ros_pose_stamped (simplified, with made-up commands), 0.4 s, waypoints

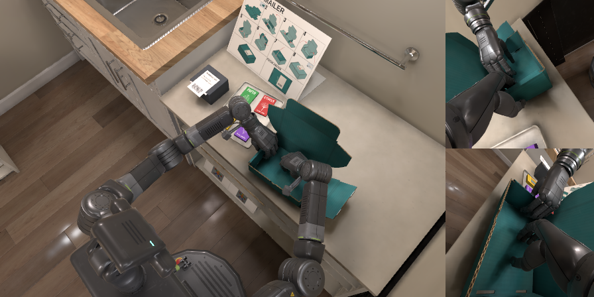R 609 19 799, 10 -5 -99, 11 99 -4, 44, tips 15 17 125, 21 75 125, 4 77 125, -12 78 121, -27 79 109. L 591 149 803, 0 -4 -100, -17 98 -4, 5, tips 15 -39 122, 20 -58 123, 4 -59 124, -12 -60 121, -28 -61 109. Base. Camera 177 -246 1979, 24 39 -89, 75 -66 -9
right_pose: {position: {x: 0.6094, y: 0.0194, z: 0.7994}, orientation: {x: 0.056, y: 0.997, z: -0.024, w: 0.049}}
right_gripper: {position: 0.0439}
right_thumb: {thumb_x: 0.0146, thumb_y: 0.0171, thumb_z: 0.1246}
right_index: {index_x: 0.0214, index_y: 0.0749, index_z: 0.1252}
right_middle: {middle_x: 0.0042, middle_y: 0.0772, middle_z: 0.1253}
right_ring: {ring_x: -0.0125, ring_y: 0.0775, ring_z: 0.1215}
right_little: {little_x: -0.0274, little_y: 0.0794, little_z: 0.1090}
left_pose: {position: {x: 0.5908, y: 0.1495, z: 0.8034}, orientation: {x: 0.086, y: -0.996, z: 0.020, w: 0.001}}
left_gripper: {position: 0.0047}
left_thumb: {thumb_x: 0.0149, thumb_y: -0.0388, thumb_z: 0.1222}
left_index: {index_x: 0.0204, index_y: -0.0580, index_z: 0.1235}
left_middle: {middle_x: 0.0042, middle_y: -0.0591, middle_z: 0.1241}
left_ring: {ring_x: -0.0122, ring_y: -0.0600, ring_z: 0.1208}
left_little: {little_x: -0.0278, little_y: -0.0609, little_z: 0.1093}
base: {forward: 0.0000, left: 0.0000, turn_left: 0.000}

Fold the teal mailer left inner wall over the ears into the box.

right_pose: {position: {x: 0.6089, y: 0.0169, z: 0.7883}, orientation: {x: 0.059, y: 0.996, z: -0.036, w: 0.049}}
right_gripper: {position: 0.0494}
right_thumb: {thumb_x: 0.0144, thumb_y: 0.0171, thumb_z: 0.1246}
right_index: {index_x: 0.0214, index_y: 0.0860, index_z: 0.1261}
right_middle: {middle_x: 0.0042, middle_y: 0.0771, middle_z: 0.1253}
right_ring: {ring_x: -0.0125, ring_y: 0.0773, ring_z: 0.1214}
right_little: {little_x: -0.0274, little_y: 0.0793, little_z: 0.1090}
left_pose: {position: {x: 0.5913, y: 0.1488, z: 0.8126}, orientation: {x: 0.087, y: -0.996, z: 0.023, w: -0.001}}
left_gripper: {position: 0.0000}
left_thumb: {thumb_x: 0.0193, thumb_y: -0.0684, thumb_z: 0.1065}
left_index: {index_x: 0.0199, index_y: -0.0423, index_z: 0.1165}
left_middle: {middle_x: 0.0046, middle_y: -0.0506, middle_z: 0.1202}
left_ring: {ring_x: -0.0115, ring_y: -0.0544, ring_z: 0.1188}
left_little: {little_x: -0.0270, little_y: -0.0587, little_z: 0.1086}
